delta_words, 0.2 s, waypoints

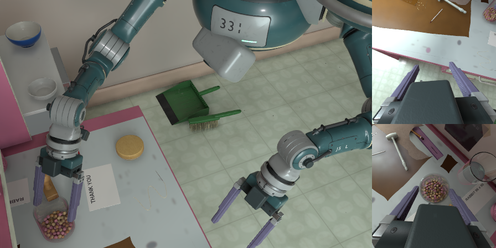R -275 793 481, -21 87 -44, -91 0 42, 80. L 110 775 413, -46 84 -29, -67 -11 73, 80. Camera 869, 1 73 68, 100 -2 0

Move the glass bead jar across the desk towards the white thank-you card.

R left 6 down 26 near 14 tipaway 0 L away 1 tipaway 0
